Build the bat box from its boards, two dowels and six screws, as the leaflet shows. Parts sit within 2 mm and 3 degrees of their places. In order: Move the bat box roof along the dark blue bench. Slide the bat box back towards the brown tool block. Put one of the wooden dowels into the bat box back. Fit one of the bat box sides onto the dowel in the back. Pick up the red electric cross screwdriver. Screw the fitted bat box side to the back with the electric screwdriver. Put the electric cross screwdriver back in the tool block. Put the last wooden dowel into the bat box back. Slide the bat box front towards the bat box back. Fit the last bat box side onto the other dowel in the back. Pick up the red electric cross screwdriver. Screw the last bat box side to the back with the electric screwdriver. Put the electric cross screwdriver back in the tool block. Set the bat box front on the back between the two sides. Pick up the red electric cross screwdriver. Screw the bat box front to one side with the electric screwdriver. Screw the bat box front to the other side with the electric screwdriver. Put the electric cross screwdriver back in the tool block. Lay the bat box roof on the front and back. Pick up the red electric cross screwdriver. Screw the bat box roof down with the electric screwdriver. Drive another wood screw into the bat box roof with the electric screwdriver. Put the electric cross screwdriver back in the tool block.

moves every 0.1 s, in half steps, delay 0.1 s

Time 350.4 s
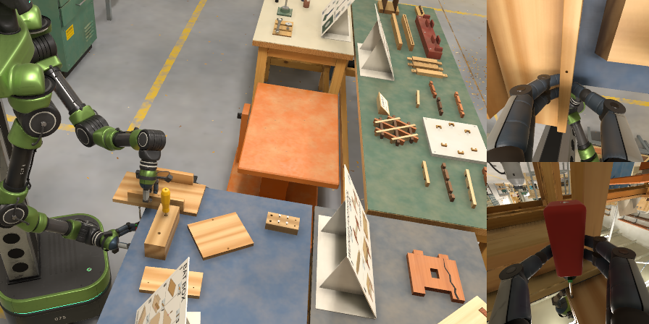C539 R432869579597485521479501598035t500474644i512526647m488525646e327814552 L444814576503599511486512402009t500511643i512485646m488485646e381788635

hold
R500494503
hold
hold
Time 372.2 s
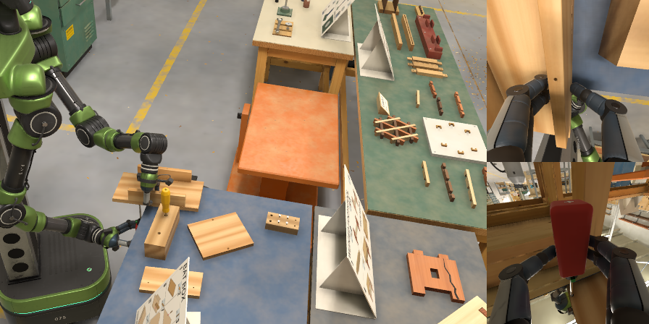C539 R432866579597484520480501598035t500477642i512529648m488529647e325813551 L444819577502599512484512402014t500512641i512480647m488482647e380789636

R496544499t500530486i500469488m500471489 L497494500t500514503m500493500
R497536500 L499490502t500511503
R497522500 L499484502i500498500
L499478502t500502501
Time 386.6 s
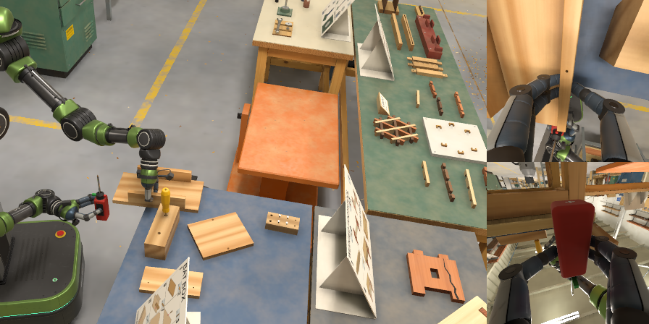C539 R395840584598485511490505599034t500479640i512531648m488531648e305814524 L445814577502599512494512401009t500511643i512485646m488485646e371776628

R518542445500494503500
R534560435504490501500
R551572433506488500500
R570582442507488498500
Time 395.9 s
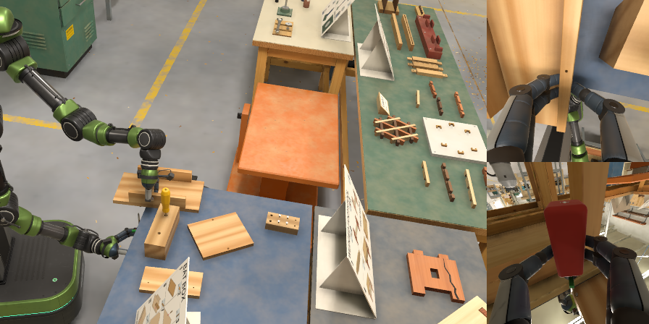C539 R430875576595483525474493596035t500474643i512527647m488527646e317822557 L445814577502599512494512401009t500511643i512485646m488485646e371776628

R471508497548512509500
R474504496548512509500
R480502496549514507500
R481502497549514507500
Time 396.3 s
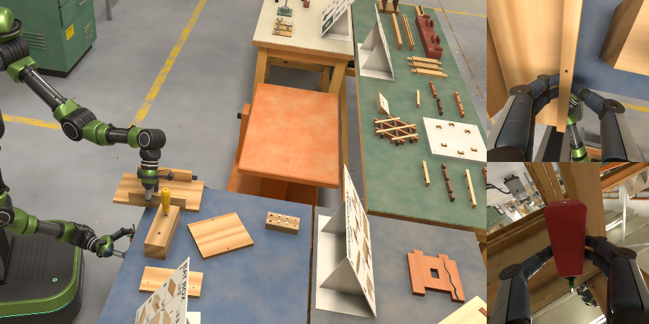C539 R426876575598483513481466592035t500474643i512527647m488527646e313821554 L445814577502599512494512401009t500511643i512485646m488485646e371776628

R486502498549514507500
R490500499549514507500
R492500501549514507500
R493500502549514507500
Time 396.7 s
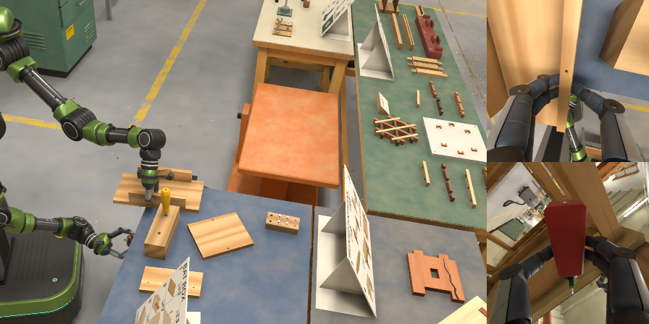C539 R424877575599485501491441581035t500474643i512527647m488527646e311821552 L445814577502599512494512401009t500511643i512485646m488485646e371776628

R495502503549514507500
R496502505549514507500
R498502506549514507500
R496502507546516508500
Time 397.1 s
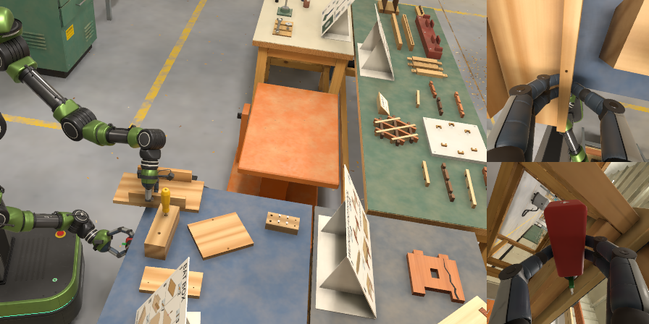C539 R423877575599491489499421562035t500474643i512527647m488526646e310821550 L445814577502599512494512401009t500511643i512485646m488485646e371776628

R496502507546516508500
R495504509546518508500
R497504510549518507500
R497506510549518507500
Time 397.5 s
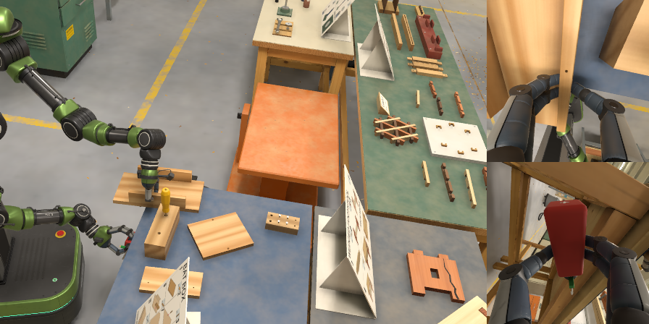C539 R422878576597499478508408539035t500474643i512527647m488526646e310821549 L445814577502599512494512401009t500511643i512485646m488485646e371776628

R498506512549518507500
R497506513546518508500
R497506513546520508500
R496506515545520509500
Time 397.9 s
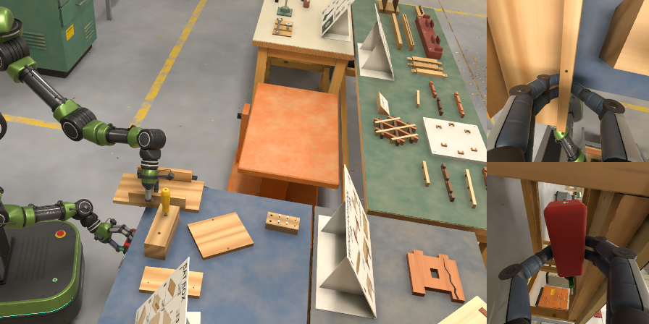C539 R422880577594511469515402512035t500474643i512527647m488526646e310821549 L445814577502599512494512401009t500511643i512485646m488485646e371776628

R494508513545520509500
R493508515545520509500
R493510515545522509500
R493510515546522510500
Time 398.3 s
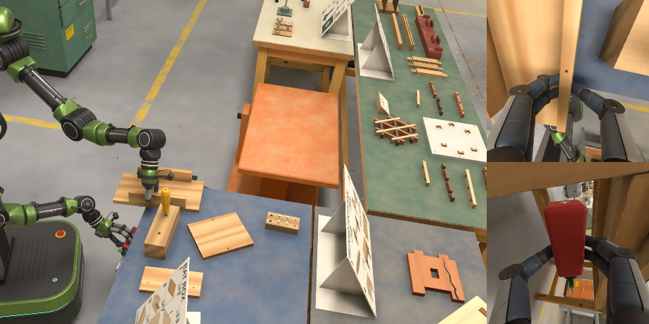C539 R421882580589525462520403485035t500474643i512527647m488526646e310821550 L445814577502599512494512401009t500511643i512485646m488485646e371776628

R491510516546524510500
R490510518545524509500
R489508519543524511500
R490508518543524511500
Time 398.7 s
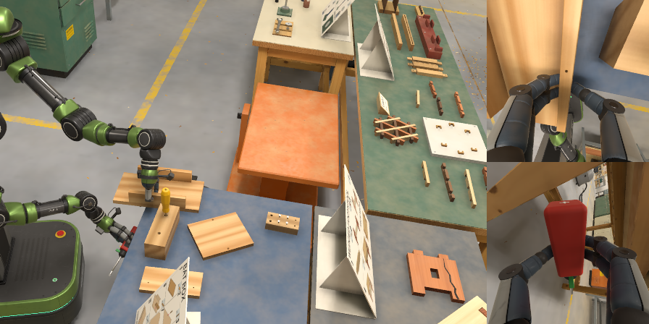C539 R419884582582540459522412458035t500474643i512527647m488526646e310821550 L445814577502599512494512401009t500511643i512485646m488485646e371776628

R489508519544524513500
R489510519544524513500
R488510521542524512500
R488508521542524512500
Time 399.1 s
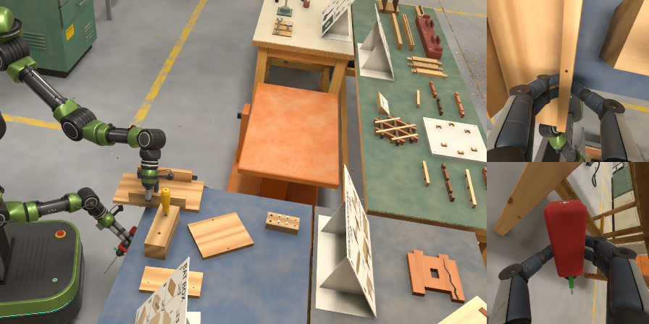C539 R417886585573556460521426435035t500474643i512527647m488526646e310821551 L445814577502599512494512401009t500511643i512485646m488485646e371776628

R486506522541526514500
R485506524542526515500
R485506524542526515500
R485506524542526515500
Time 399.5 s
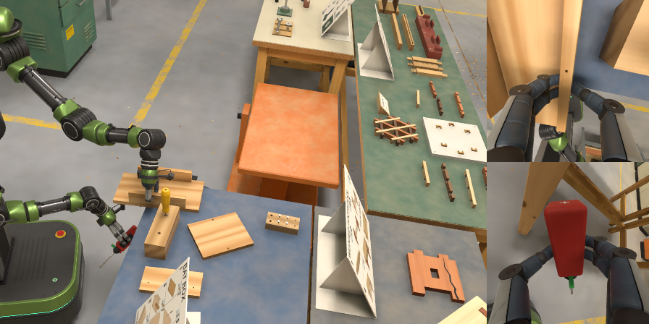C539 R414888589562570465515445418035t500474643i512527647m488526646e310821552 L445814577502599512494512401009t500511643i512485646m488485646e371776628

R485504524541526516500
R484504525540526518500
R485502527540528518500
R485500527538526517500
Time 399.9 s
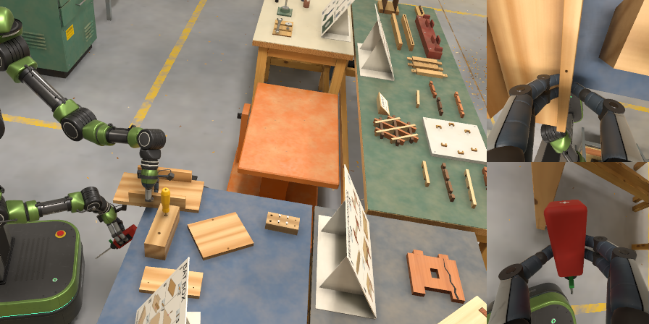C539 R412889593550583474506467406035t500474643i512527647m488526646e310821552 L445814577502599512494512401009t500511643i512485646m488485646e371776628

R492498519527518512500
R494498510
hold
R499498502
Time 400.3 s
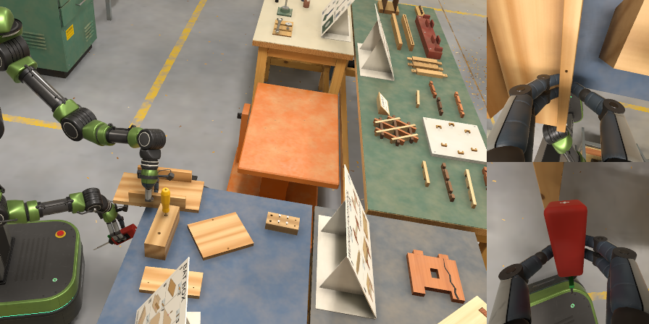C539 R410889595543588480500478402035t500474643i512527647m488526646e310821553 L445814577502599512494512401009t500511643i512485646m488485646e371776628

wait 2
R494498510513510506500
R490498518525518511500
R486496525535524517500
R484494528539526520500
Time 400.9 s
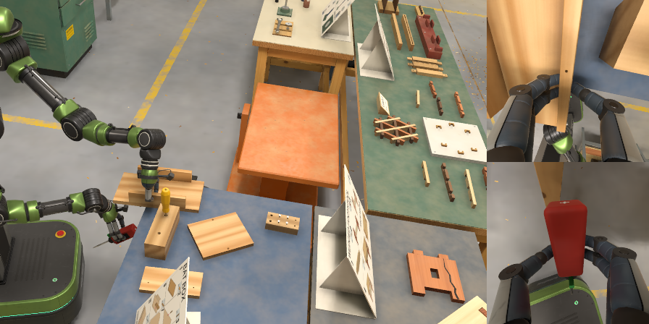C539 R409889597539591485495486401035t500474643i512527647m488527646e309821553 L445814577502599512494512401009t500511643i512485646m488485646e371776628

R485492530539526522500
R487490531539526522500
R487488531539526522500
R487488531539526522500
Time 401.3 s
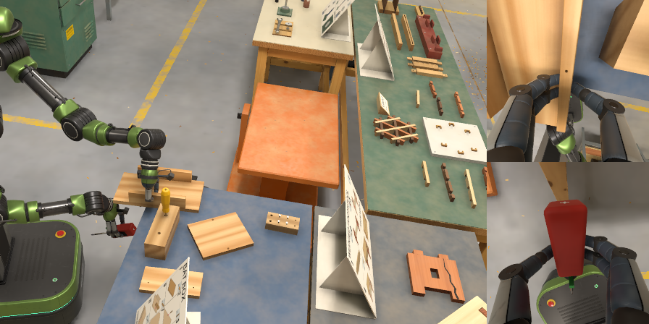C539 R407889602527596500481506402035t500474643i512527647m488527646e310821554 L445814577502599512494512401009t500511643i512485646m488485646e371776628

R487486531539526522500
R490484531539526522500
R490480531539524522500
R493478530537524524500
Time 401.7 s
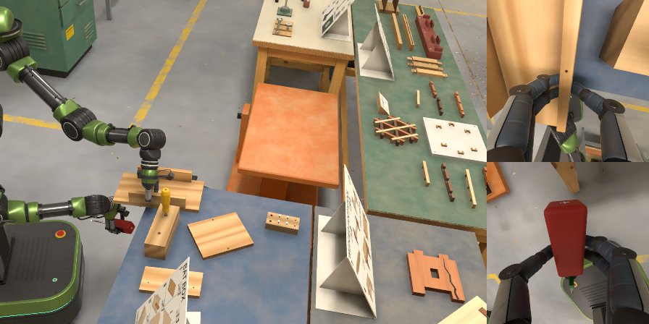C539 R404887608515597518465523409035t500474643i512527647m488527646e309821554 L445814577502599512494512401009t500511643i512485646m488485646e371776628

R493476530537524524500
R495474530539524525500
R495472527539524525500
R498470527539522525500
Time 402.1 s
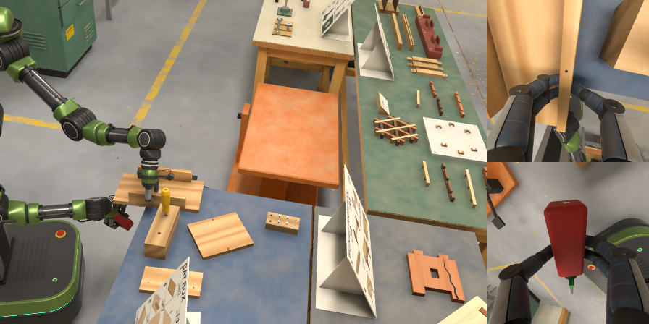C539 R403883613506593537449535421035t500474643i512527647m488527646e310821555 L445814577502599512494512401009t500511643i512485646m488485646e371776628

R498470527539522525500
R501468527539522525500
R502464525538520527500
R503462524538520527500
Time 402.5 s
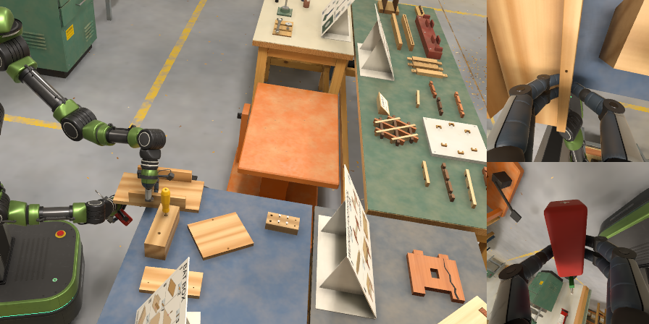C539 R403878618499583556435542437035t500475643i512527647m488527646e310821556 L445814577502599512494512401009t500511643i512485646m488485646e371776628

R506460524539520528500
R507460522540520526500
R509458521540518526500
R510456519540518526500
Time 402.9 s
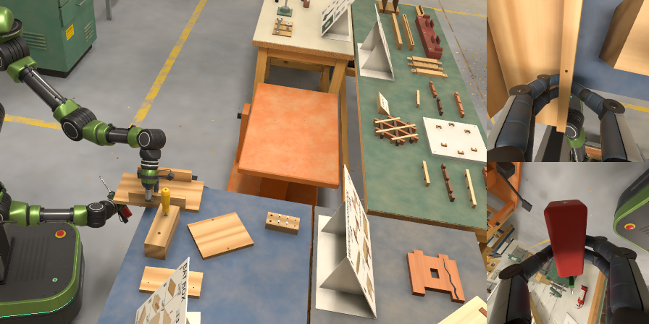C539 R404871622494568573422543454035t500475643i512527647m488527646e311821556 L445814577502599512494512401009t500511643i512485646m488485646e371776628

R514454517539516528500
R515452516539516528500
R518452516539516528500
R520452514542514528500
